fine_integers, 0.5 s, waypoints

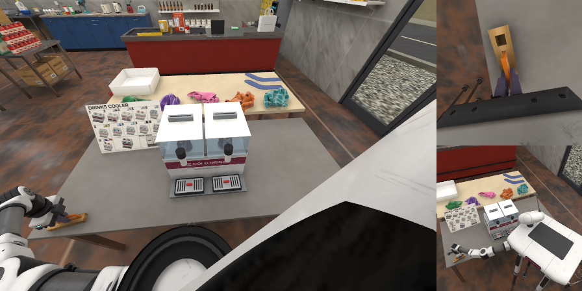R 742 445 43, 0 1 -100, 97 -24 0, 5. Base. Camera 238 -40 742, 58 -34 -74, -51 -86 0
74161,44500,4315,-24647,-19352,-153,533,0,0,0

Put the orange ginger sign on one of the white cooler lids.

73850,41229,19621,-24796,-19195,-148,0,0,1,0
